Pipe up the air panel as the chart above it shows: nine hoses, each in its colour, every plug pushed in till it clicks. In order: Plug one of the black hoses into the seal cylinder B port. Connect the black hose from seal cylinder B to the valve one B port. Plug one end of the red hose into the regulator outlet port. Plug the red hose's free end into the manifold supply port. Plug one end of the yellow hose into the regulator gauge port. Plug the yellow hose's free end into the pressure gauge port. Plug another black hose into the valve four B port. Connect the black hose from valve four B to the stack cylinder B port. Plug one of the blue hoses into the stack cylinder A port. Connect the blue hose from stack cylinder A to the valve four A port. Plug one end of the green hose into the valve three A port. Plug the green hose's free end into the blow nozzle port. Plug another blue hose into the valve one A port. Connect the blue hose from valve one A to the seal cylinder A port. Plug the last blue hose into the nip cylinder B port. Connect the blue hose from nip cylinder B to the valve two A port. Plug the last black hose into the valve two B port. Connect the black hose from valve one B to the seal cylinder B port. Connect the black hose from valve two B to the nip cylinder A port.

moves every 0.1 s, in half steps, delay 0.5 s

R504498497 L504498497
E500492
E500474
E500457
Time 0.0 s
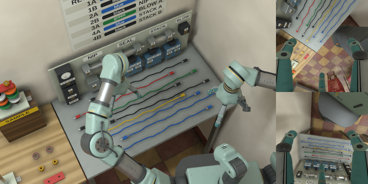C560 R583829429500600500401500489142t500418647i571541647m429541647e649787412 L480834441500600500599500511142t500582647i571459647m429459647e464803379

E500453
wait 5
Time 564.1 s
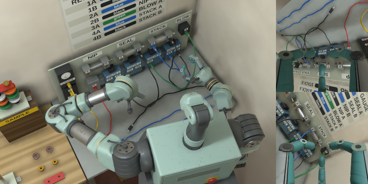C560 R553867509438501579568450554042t500471633i525515632m475514632e600897400 L487868467511589544421535449041t500528632i525486632m475486632e417836415

B491551520
B493542516
B496531512
B497518507
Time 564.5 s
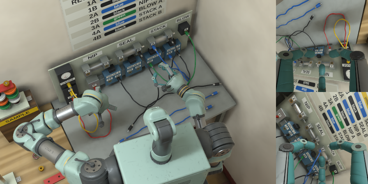C560 R522867500434501575565450558042t500471633i525515632m475514632e575897393 L460868453509589545424535445041t500528632i525486632m475486632e391836397

hold
hold
hold
hold
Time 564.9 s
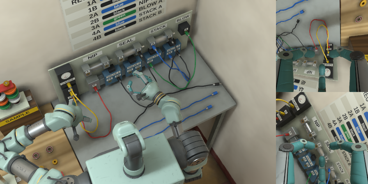C560 R491866487429501570561449562042t500471633i525515632m475514632e554897386 L431868437506589545428536440041t500528632i525486632m475486632e370836380

hold
hold
hold
hold
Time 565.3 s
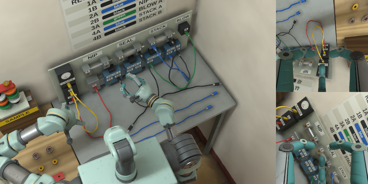C560 R486867486428501570560450562042t500471633i525515632m475514632e550897385 L427868434505589545429535439041t500528632i525486632m475486632e366836376

hold
hold
hold
hold
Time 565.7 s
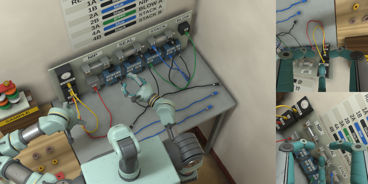C560 R486867486428501570560450562042t500471633i525515632m475514632e550897385 L427868434505589545429535439041t500528632i525486632m475486632e366836376

hold
L510508496503500499500
L523524492504498495500
L544548488508498490500
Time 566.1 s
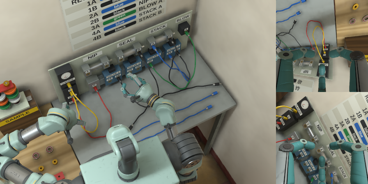C560 R486867486428501570560450562042t500471633i525515632m475514632e549897384 L427868434505589545429535439041t500528632i525486632m475486632e366836375

L561570484510498487500
L577586482508496486500
L588594480503496488500
L595590481490496494500e575586522
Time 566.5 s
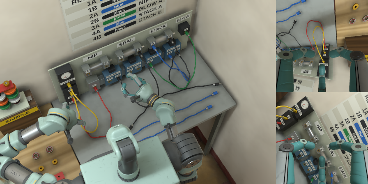C560 R486867486428501570560450562042t500471633i525515632m475514632e550897384 L427868434505589546429535439041t500528632i525486632m475486632e366836376

L598586482478498500500
L598582489465496505500
L597582497458494508500
L592588508454488507500
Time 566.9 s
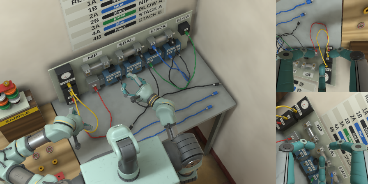C560 R486867486428501570560450562042t500471633i525515632m475514632e550897384 L434876433509587549431541440041t500528632i525486632m475486632e370848373

L590594518455484505500
L587604525455478503500e617532553
L587606532458476502500e624536541
L580604531461474501500e623536532
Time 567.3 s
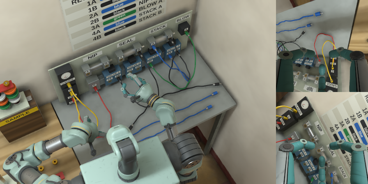C560 R486867485428501570560450562042t500471633i525515632m475514632e549897385 L448891430511589544434540436041t500528632i525486632m475486632e383859379

L571596532463476500500
L555578525472480499500
L540556519481486499500
L522530509489492500500
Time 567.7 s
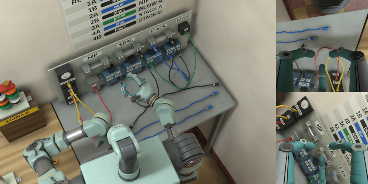C560 R486867486428501570560450562042t500471633i525515632m475514632e549897385 L465908432505598518439517423041t500528632i525486632m475486632e400862391

hold
L501502498
hold
hold
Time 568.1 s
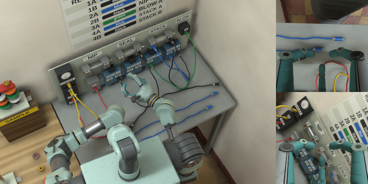C560 R487867486428501570560450562042t500471633i525515632m475514632e549897384 L477924437504600497450499414041t500528632i525486632m475486632e419867396

hold
hold
hold
L498496499
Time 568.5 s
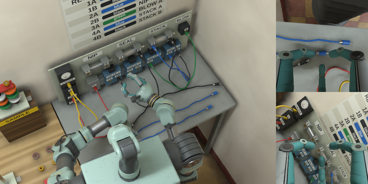C560 R486867486428501570560450562042t500471633i525515632m475514632e549897384 L480928438504600492453495412041t500528632i525486632m475486632e424868397

hold
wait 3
R500496496498498504500t500506500i496497500m504498500 L495506496t500499500i499501500m501500500
R501496492499496508500 L493518495498498504500t500496499i495503498m505503498
R502498486496492516500 L490534494498496506500t500499500i499501500m501501500
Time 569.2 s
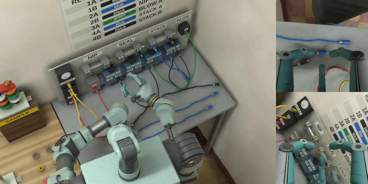C560 R486867486428501570560450562042t500471633i525515632m475514632e550897385 L480928438504600492453495412041t500528632i525486632m475486632e424868397

R503498482495488524500t500499500i499500500m501500500 L488544493497496507500t500496498i494503497m506503497
R505498476491484533500t500502499i495497498m504498498 L490546494498496506500t500499501i500500501m501500501
R506496474488482538500t500499499i498499499m501499499e552490495 L492540494498498506500t500498500i496502499m504502499
R508498471487480542500t500504498i494496497m506496497e546492493 L495530496t500501502i501499502m499499502
R508496471488480545500t500501500i499499500m501499500e526494489 L496518498t500498499i497502499m503502499
R508498471490480539500t500504499i495497498m505497498e510500487 L498510499t500498500i499501501m501501501
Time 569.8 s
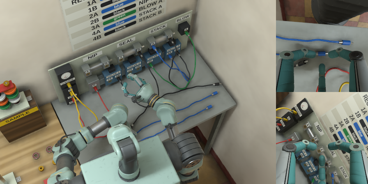C560 R487867485427499569560452563034t500476633i522513632m478513632e551897384 L479930438503600492453494412037t500526632i523487632m477487632e425869397

R506496474493482532500t500499501i503502502m498501502 L498504499t500489500i491505501m509505501
R505494476501484520500i503502502 L497502501t500489501i491505501m509505501
R505494478507486505500 L495504502t500489500i491505500m509505500
R503494482515490489500t500499501 L495504502t500502499i498501497m502501498
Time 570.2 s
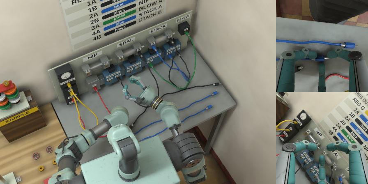C560 R487866481422488562562469572029t500477631i519511631m480511631e559895383 L478938437500599490455491411031t500525632i520488631m480488631e427870395

R504494486521494474500m499501501 Lt500501496i493502493m506503494
R500494489526496463500 L496506500t500497494i489504490m510505491
R499492491528498458500 L496502498i488504492
R498492488529498456500 L499492497i489503494
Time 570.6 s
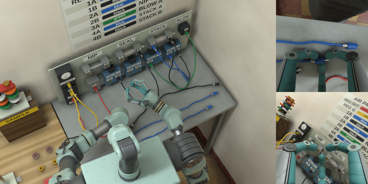C560 R489866477420475554559484579026t500478632i518510631m482510631e560895381 L478940438499599490455491411019t500516633i516492633m485491633e428871395

R498492488531498457500 L498480495t500496498m510504495
R499492487531498457500 L500464496
R500490489531498457500e535480532 L499446497
R500492489529498456500e529482529 L496426498503504499500
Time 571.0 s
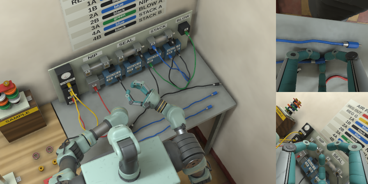C560 R489866475415478548553471580029t500477633i520511632m480511632e565894382 L477940438499600490455491411016t500516630i515494631m486493630e428871395

R500492489528498458500 L492410503506508500500i491502495
R498492488528498458500 L486398507510516502500
R498492488530498458500 L483390515511520505500
R498492488531498457500 L476386521515526506500m511505493e465442537
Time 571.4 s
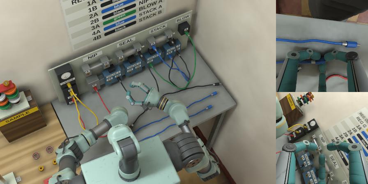C560 R489866473411492545542446573030t500477633i520511632m480511633e573891387 L477938438499599490455491411014t500515629i514495630m485493630e427870395

R498492488531498457500 L473382523517530507500e463436537
R497492486531498457500 L471384527519534506500e463436532
R496492483529498460500 L469386528519534506500e462434530
R491492479529494467500 L464396529520536504500
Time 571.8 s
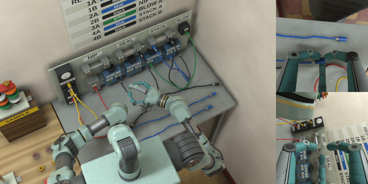C560 R489865472410506544526427563030t500477633i520511632m480511633e577888391 L476926439499600493452493412014t500515629i514495630m485493631e422866399

R484492470527490477500 L463408528523536503500
R474494459525484491500 L456426527523540501500
R464492446524478504500 L454438528526542500500t500497499i490501495
R453494435523472518500e494512467 L449450529524544499500e454516470
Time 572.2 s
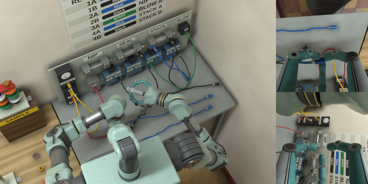C560 R489865471413520545506413550030t500477633i520511632m480511633e580885396 L473908443495600502439499421014t500515629i514495630m485493630e416856404

R449492429520470525500 L447456530527544498500
R450494432516470528500 L444462531527544498500t500497498
R457494441515474526500 L444462531527544498500
R467494454511480520500 L444464531527544498500
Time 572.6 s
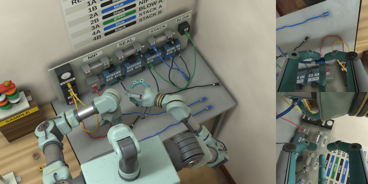C560 R487864467415526545490407535030t500477633i520511632m480511633e581884398 L467893448495599515424506435014t500515629i514495630m485493630e409848407

R477496467509486515500 L447462530527544498500
L450466527525542497500
L458470524522536498500
L466476519516528498500
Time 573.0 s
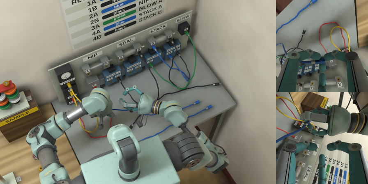C560 R480863456406512533496403523030t500477633i520511632m480511633e581886393 L459885454502596529411515457014t500515630i514495631m485493630e401850401

L478482512512520498500
R499496497 L487488505507512499500e496510490
hold
hold
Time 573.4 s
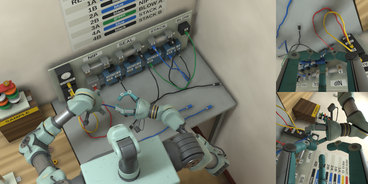C560 R475862450403501524504402518030t500477633i520511632m480511633e581886391 L451880460512590541404521482014t500515630i514495631m485493630e394854394

hold
L499498497
L499498497t500497499
hold
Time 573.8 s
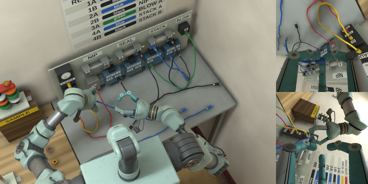C560 R475862450403500524504402518030t500477633i520511632m480511633e581886391 L446877463518587546403522496014t500515630i514495631m485493630e391855391

Li490500494
hold
R498498495
hold
hold
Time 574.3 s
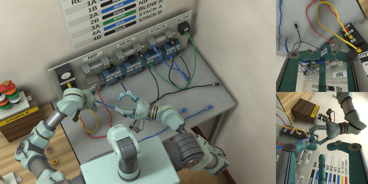C560 R475862450403500524504402518030t500477633i520511632m480511633e581887391 L446877463519586547403522498014t500515630i514495631m485493630e391856390

R497498497
hold
R499498497 Lm512505492
hold
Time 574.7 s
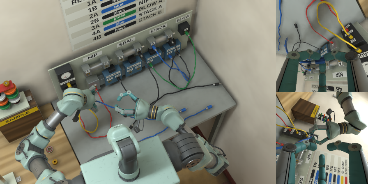C560 R475862450403500524504402518030t500477633i520511632m480511633e581887391 L446877463519586547403522498014t500515630i513495630m485493631e391856390

R494502498498500499500
R487512501494502500500
R469526507486504498500
R451542514477508499500
R434548523471508497500
R424548531473508497500e404530508
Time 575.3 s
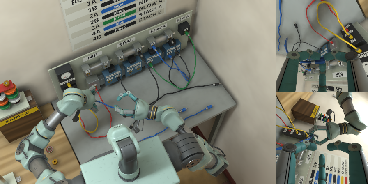C560 R474862450403500524504402518030t500477633i520511632m480511633e580887391 L446877463519586547403522498014t500515630i513495630m485493630e391856390

R422536537480506496500
R423522540
R432510534 Li490500495
R443502528
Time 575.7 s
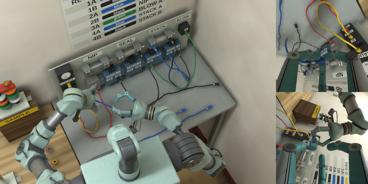C560 R471866451403502526504403524030t500477633i520511632m480511633e576889391 L446877463519586547403522498014t500515630i513495630m485493630e391856390

R456498518
R470498509
R483498504
hold
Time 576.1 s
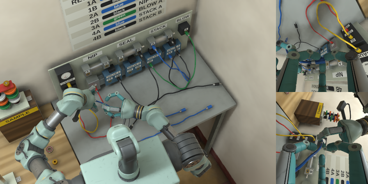C560 R458873457404507528504407536030t500477633i520511632m480511633e562893393 L446877463519586547403522497014t500515630i513495630m485493630e391856390

R498496499
hold
Rt500505500i496498500m504497500
hold
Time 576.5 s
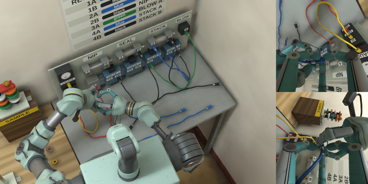C560 R450874461404507529504407536030t500477633i520511632m480511633e553893397 L446877463519586547403522498014t500515630i513495631m485493630e391856390

Rt500505500i496498500m504497500
Rt500504500i496498500m505498500
Rt500503500i496498500m505498500
Rt500503500i496497500m505498500
Rt500504500i496497500m505497500
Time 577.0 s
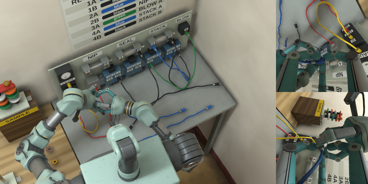C560 R449874461405508529503407536030t500477633i520511632m480511633e552894397 L446877463519586547403522498014t500515630i513495631m485493630e391856390

Rt500504500i496497500m504497500
Rt500504500i496498500m505497500 Li491500495
Rt500499500i499500500m501499499 Lm513505491
Rt500505496i492496494m509495493
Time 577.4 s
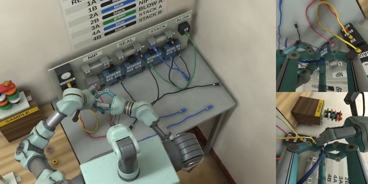C560 R449874461405508529503407536018t500483633i515509633m485508633e552893398 L446877463519586547403522498014t500515630i513495631m485493630e391856390

Rt500511491i485491486m516491484
Rt500517487i479488480m522488478
Rt500516488m522488479 Lm512505492
Rt500513491i483491486m518490484
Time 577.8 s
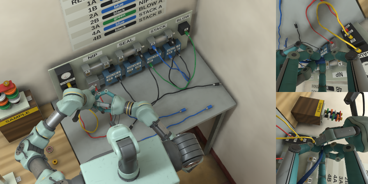C560 R449874461405508529503407536008t500488633i511506633m490506634e552893397 L446877463519586547403522498014t500515630i513495631m485493630e391856390

Rt500511492i485491487m516490486
hold
hold
Rt500510493i486492489m515491487
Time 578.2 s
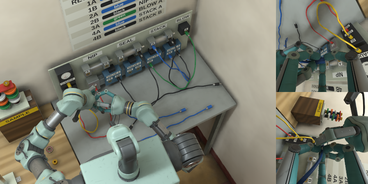C560 R449874461405508529503407536007t500488632i510506632m490506633e552894397 L446877463519586547403522497014t500515630i514495631m486493630e391856390

Rt500504496i493496494m507496493
Rt500498500i501501499m498501498
Rt500495500i505503500m495503499
Rt500495501m494503500 Lt500498499
Rt500495501i505503501m496503501
Ri502501500
Rm500500501 Lm513505491
Ri499500500m500499500
Rt500499501
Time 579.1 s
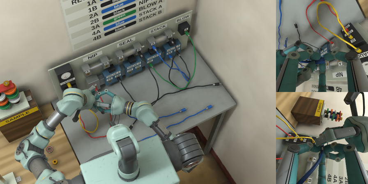C560 R449874461405508529503407536012t500485632i512507632m488507632e552894397 L446877463519586547403522498014t500515630i514495631m486493630e391856390

Lm512505492
R502498496
Rt500500501
hold
R502498496t500505500i496497500m505498500
Rt500505500
Rt500505499i496497500
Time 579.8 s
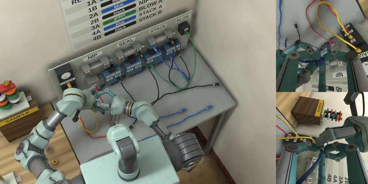C560 R449874461405508529503407536019t500482633i514509632m485508633e552893398 L446877463519586547403522498014t500515630i514495631m486493630e391856390

Rt500505500i496497500m505497500
Rt500505500i496497500m504497500
Rt500499500i500500499m504497500
Rt500504497i495497496m505497496
Rt500510493i486492489m513492489 Lm513505491
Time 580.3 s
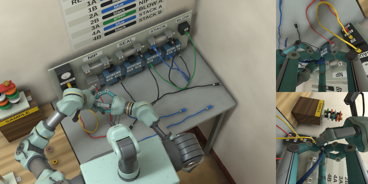C560 R450874461405508529503407536015t500484633i513508633m487507633e553894397 L446877463519586547403522498014t500515630i514495631m486493630e391856390

Rt500514491i482490486m516491485
Rm516491486
hold
hold
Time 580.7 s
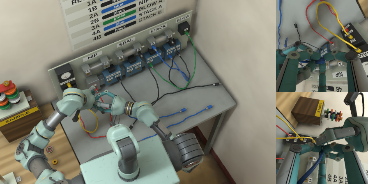C560 R450874461405508529503407536006t500488634i510506634m491505634e553894397 L446877463519586547403522497014t500515630i514495631m486493630e391856390

hold
hold
hold
hold
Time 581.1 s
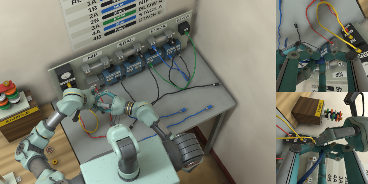C560 R450874461405508529503407536005t500489633i510506633m492505633e553894397 L446877463519586547403522497014t500515630i514495631m486493630e391856390

Lt500499499i495500498m507503496
Lt500499500i499500500m501500500
Lt500501500i501499500m499499500
Lt500503500i502498500m498499500
Rt500514489i481489483m518489483 Lt500504500i503497500m497498500
Rt500513491i483490486m516490486 Lt500509501i508494500m493495500
Lt500513503i511491501m492494501
Lt500513503i511490501
Lt500505501i509491501m497497501
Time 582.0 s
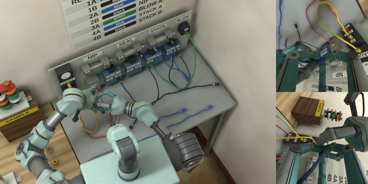C560 R450874461405508529503407536005t500489633i510506633m492505633e553894397 L446877463519586547403522497016t500515630i514495631m485493631e391856390

Rt500514490i482489484m517490485 Li506493502
Rt500515488i480488482m519489482 Lt500498500i503494502
Rt500517487i478487480m521488480 Li501495502
Rt500517486i478487478m521488479 Lt500499500i499495502
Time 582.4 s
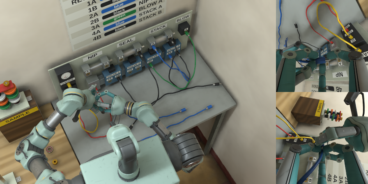C560 R450874461405508529503407536005t500489633i510506633m492505633e553894397 L446877463519586547403523498032t500524631i521491631m479489631e391856390

Li498496502
hold
Li497497502
L503496497
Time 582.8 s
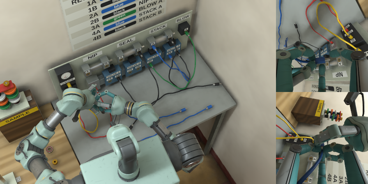C560 R450874461405508529503407536005t500489633i510506634m492505633e553893397 L446877463519586547403522498044t500530632i529485632m476486632e391856390

Li496497501
hold
Li496497500
L500492496
L499482491i496496500
L494466482
L492448473i497497500
R503500499499504502500 L486438466502496496500i498499500
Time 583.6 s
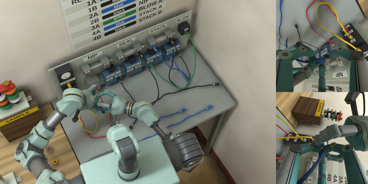C560 R450874461405508529503407536005t500489633i510506634m492505633e553893397 L446876463519587546403522498042t500529633i527485633m476486632e391856390

R507506503498506504500 L485440463502494490500i501503499
R513514510498514506500 L483452467504488480500
R521524517496520509500e484514454 L483468473505484472500i501503499e476520460
R529534525494528515500e478516439 L485484479508478464500
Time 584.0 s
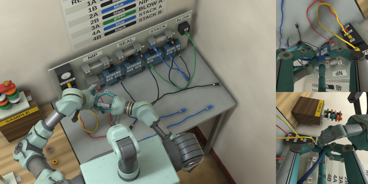C560 R450874461404508529503407536005t500489633i510506634m492505633e553893397 L445874461519586547403523498041t500529633i524482633m476486632e390855390

R536546532492536518500e475516429 L485494483510476461500i501501500
R541554537492542520500 L485498483511476459500
R544558540491546522500 L486500486509476456500
R546560541491548522500 L485500485509476456500
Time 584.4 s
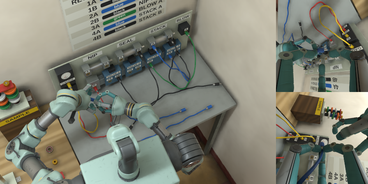C560 R451875462406506532507407537005t500489633i510506634m492505633e553894395 L443865456522584549404528494041t500529632i524485633m476486632e384849389

R547560543491548522500 L486500486509474456500
R545560543489546521500 L486498486511474459500
R544562544486544522500e540492538 L489498485511474459500
R543562544482540523500e536492549 L489498485511474459500
